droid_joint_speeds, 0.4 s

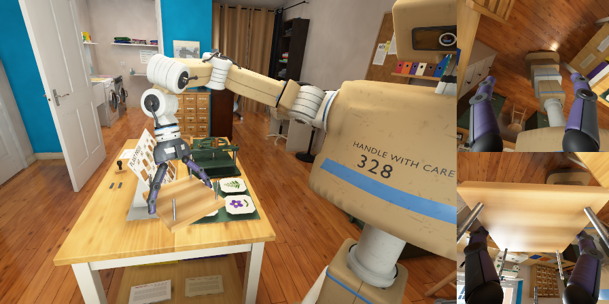R joints 124 61 -122 89 -76 34 -56, 389 -393 1126, 3 37 -93, -100 7 0, 126, tips 0 -81 142, 0 81 142. L joints 124 10 -104 90 -83 33 -102, 388 128 1184, 0 0 -100, 0 -100 0, 126, tips 0 75 146, 0 -74 147. Torso joints 617. Base. Camera 648 -2 1464, -66 -62 -41, -70 71 5

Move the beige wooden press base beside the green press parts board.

[-0.01, -0.01, 0.00, -0.02, 0.00, 0.01, -0.01, 0.00, 0.000, 0.000, 0.000, 0.000, 0.000, 0.000, 0.00, -0.01, -0.01, -0.02, 0.00, 0.00, -0.02, 0.00, 0.000, 0.000, 0.000, 0.000, 0.000, 0.000, 0.000, -0.297, 0.003, 0.395]
